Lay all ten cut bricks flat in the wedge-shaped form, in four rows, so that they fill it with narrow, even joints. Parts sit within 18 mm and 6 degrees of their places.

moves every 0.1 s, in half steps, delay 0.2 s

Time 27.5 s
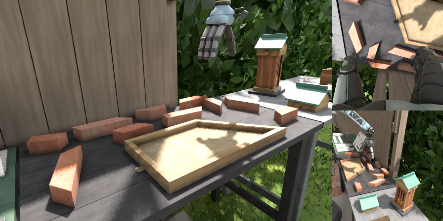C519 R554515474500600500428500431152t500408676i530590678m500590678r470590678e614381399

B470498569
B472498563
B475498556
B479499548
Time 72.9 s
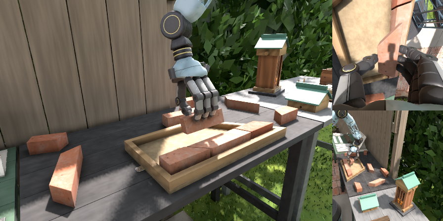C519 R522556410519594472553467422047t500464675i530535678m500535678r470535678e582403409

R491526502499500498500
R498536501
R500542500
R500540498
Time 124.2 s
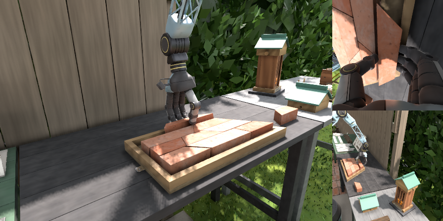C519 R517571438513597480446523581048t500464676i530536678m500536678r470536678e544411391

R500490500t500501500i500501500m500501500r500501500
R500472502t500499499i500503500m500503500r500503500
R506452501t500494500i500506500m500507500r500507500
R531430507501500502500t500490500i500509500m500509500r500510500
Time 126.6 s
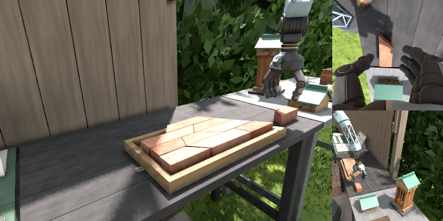C519 R625560470500600499445501583073t500451676i530547678m500547678r470547678e608395407

hold
hold
hold
hold
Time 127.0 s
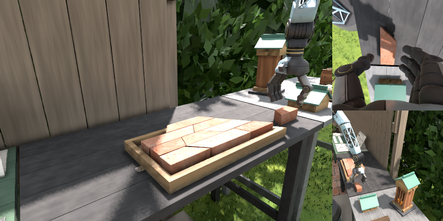C519 R630564471500600500445500583073t500451676i530547678m500547678r470547678e611398410

R500514500t500502500i500498500m500498500r500498500
R502528500t500505500i500495500m500495500r500495500
R501540502
R500542500t500505500i500495500m500495500r500495500
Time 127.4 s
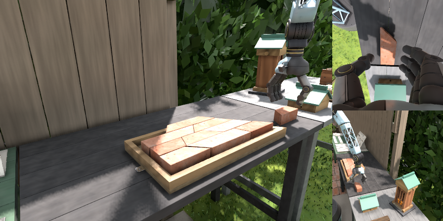C519 R630565471500600500445500583073t500451676i530547678m500547678r470547678e611398411

R500538498t500505500i500495500m500495500r500495500
R500530500502500500500t500505500i500495500m500495500r500495500
R500518500t500505500i500495500m500495500r500495500
Rt500505500i500495500m500495500r500495500
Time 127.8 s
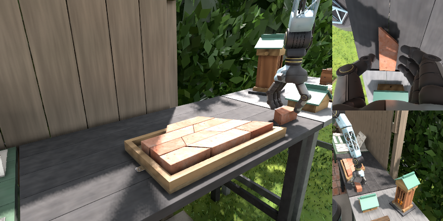C519 R630573471500600500445500583062t500456676i530542678m500542678r470542678e612404416

R500502500t500505500i500494500m500495500r500495500
Rt500505500i500499500m500499500r500495500
R500500498t500500501i500499500m500499500r500499500
Rt500511498i500494499m500494499r500495499
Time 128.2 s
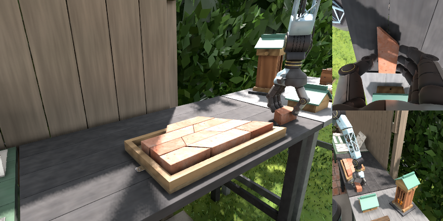C519 R630576471500600501445500583052t500461676i530537678m500537678r470537678e613405418

Rt500523493i500487497m500487497r500489497
Rt500532488i500482495m500482495r500483495
R500496500t500531489
R500474500t500531489i500482496m500482496r500483496
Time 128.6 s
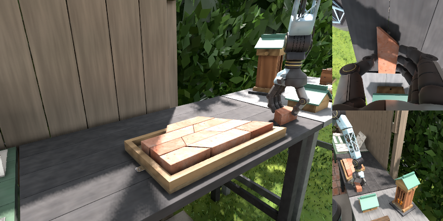C519 R630576471500600501445500583048t500463676i530535678m500535678r470535678e613405418

R498446500500502500500t500531489
R491408496500510500500
R478386491502520500500i500482495
R451410480502536500500
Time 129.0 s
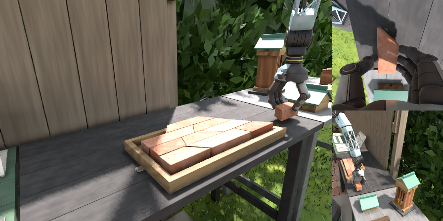C519 R630569471500600500446500584047t500464675i530535678m500535678r470535678e613402414

R427450469502552500500
R416478466502556500500e426480454
R416486466504554501500
R420492465504552501500
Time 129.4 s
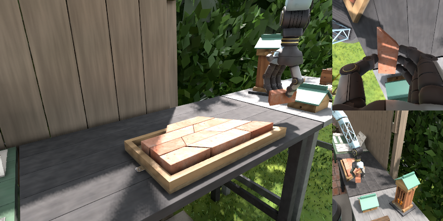C519 R618553467500600503474497596047t500464675i530535678m500535678r470535678e603391400

R421496467504548501500
R427496469502544499500
R431494470502542499500
R431496470502542500500
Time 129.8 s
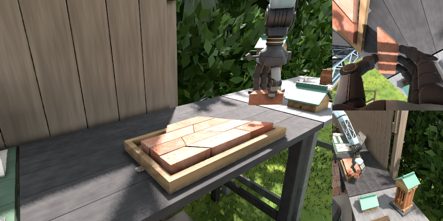C519 R600552460501600506511494599047t500464675i530535678m500535678r470535678e588388392

R433496472502542499500
R435496472502542499500
R435496472502540499500
R436496473502540499500
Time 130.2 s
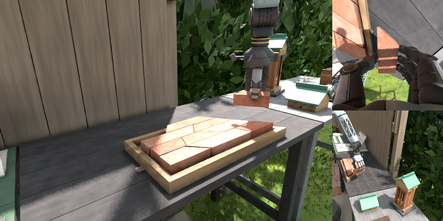C519 R585552454504600507542492590047t500464675i530535678m500535678r470535678e575388384

R436496473503540497500
R434496474503540497500
R434496474502540499500
R435496472502542499500
